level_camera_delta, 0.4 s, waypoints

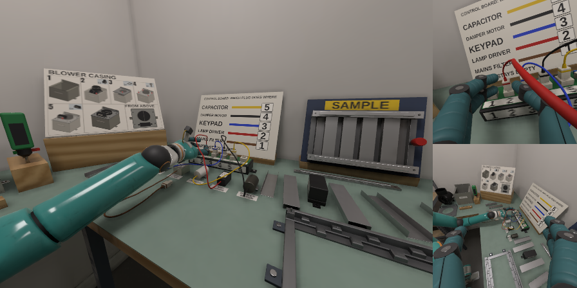R 232 -245 142, -65 43 63, 67 -7 74, 126, tips 0 -75 146, 12 74 147, -12 74 147. L -61 147 561, 39 8 92, 86 32 -40, 22, tips 0 20 146, 12 -19 147, -12 -19 147. Base. Head 26 14. Camera 241, 0 25 97, 100 0 0

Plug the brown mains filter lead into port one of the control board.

R500500500 L486481473498515571500t500500500i500501500m500500500 B500500500 E500499
